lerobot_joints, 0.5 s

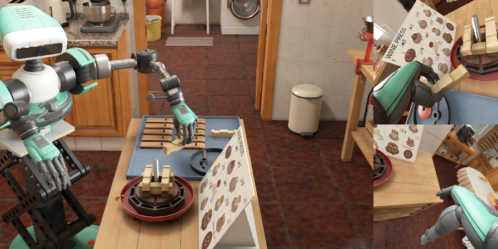R joints 68 66 -34 113 66 -91 35, 515 -302 270, 0 0 -100, 100 0 0, 96, tips 15 -12 123, 21 106 124, 4 106 125, -13 107 122, -28 104 102. L joints 99 61 -87 99 76 -60 24, 590 234 175, 0 1 -100, -95 30 0, 18, tips 15 -30 124, 23 -64 125, 6 -63 125, -10 -43 56, -22 -41 51. Torso joints 226. Base. Camera 1516 -970 1030, -53 71 -46, 80 60 0
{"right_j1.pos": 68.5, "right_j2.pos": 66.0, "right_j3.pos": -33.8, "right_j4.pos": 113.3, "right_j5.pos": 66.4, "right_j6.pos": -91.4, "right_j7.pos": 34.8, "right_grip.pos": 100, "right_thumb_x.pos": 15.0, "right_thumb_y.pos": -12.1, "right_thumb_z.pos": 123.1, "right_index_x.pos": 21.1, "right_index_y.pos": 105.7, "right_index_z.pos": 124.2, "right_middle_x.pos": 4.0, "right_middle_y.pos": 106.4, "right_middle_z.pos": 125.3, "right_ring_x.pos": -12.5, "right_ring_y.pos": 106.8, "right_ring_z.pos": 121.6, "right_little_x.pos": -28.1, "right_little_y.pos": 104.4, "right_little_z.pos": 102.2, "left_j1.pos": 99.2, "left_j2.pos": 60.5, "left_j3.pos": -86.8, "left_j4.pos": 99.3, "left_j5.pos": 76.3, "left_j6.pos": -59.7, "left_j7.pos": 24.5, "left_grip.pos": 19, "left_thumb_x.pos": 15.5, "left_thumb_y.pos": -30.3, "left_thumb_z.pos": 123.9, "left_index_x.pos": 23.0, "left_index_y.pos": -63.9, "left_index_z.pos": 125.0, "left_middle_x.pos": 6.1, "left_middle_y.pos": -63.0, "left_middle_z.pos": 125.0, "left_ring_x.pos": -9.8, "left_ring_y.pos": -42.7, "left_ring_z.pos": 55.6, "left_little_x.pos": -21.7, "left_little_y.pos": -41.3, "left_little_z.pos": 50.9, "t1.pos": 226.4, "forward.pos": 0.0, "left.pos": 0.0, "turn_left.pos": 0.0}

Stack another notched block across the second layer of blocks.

{"right_j1.pos": 68.6, "right_j2.pos": 66.0, "right_j3.pos": -33.7, "right_j4.pos": 113.3, "right_j5.pos": 66.5, "right_j6.pos": -91.5, "right_j7.pos": 34.8, "right_grip.pos": 100, "right_thumb_x.pos": 14.9, "right_thumb_y.pos": -12.0, "right_thumb_z.pos": 123.1, "right_index_x.pos": 21.1, "right_index_y.pos": 105.6, "right_index_z.pos": 124.2, "right_middle_x.pos": 3.9, "right_middle_y.pos": 106.3, "right_middle_z.pos": 125.3, "right_ring_x.pos": -12.6, "right_ring_y.pos": 106.7, "right_ring_z.pos": 121.6, "right_little_x.pos": -28.2, "right_little_y.pos": 104.3, "right_little_z.pos": 102.2, "left_j1.pos": 97.5, "left_j2.pos": 40.6, "left_j3.pos": -83.1, "left_j4.pos": 79.7, "left_j5.pos": 96.9, "left_j6.pos": -59.6, "left_j7.pos": -14.3, "left_grip.pos": 3, "left_thumb_x.pos": 16.3, "left_thumb_y.pos": -54.7, "left_thumb_z.pos": 114.9, "left_index_x.pos": 22.2, "left_index_y.pos": -52.4, "left_index_z.pos": 121.0, "left_middle_x.pos": 5.3, "left_middle_y.pos": -51.0, "left_middle_z.pos": 120.0, "left_ring_x.pos": -9.9, "left_ring_y.pos": -42.5, "left_ring_z.pos": 55.6, "left_little_x.pos": -21.0, "left_little_y.pos": -40.5, "left_little_z.pos": 51.8, "t1.pos": 225.7, "forward.pos": 0.2, "left.pos": -0.1, "turn_left.pos": 0.0}
